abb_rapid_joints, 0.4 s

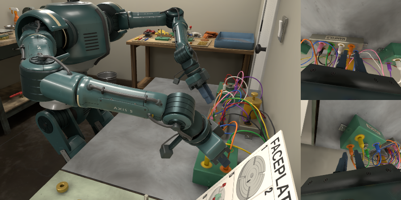R joints 83 49 -92 61 115 -50 -43, 654 -315 97, 44 44 -78, -70 71 0, 22. L joints 94 27 -113 98 51 -54 79, 575 72 74, 60 -12 -79, 20 98 1, 22. Torso joints 408. Base. Camera 657 -809 484, -33 84 -44, 93 36 0
T_ROB_R: MoveAbsJ [83.0,48.8,-92.3,61.0,115.2,-50.1,-43.3], vmax, fine, tool0;
T_ROB_R: g_MoveTo 22.0;
T_ROB_L: MoveAbsJ [94.5,26.8,-113.2,97.9,50.5,-54.2,78.6], vmax, fine, tool0;
T_ROB_L: g_MoveTo 22.0;
Set_torso [408.5];
Set_base [0.0,0.0,0.0];

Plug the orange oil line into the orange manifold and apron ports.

T_ROB_R: MoveAbsJ [89.8,61.2,-90.9,74.8,112.5,-56.6,-37.7], vmax, fine, tool0;
T_ROB_R: g_MoveTo 51.5;
T_ROB_L: MoveAbsJ [103.6,33.8,-110.7,115.0,55.3,-63.1,82.0], vmax, fine, tool0;
T_ROB_L: g_MoveTo 51.4;
Set_torso [407.3];
Set_base [0.2,0.0,0.0];
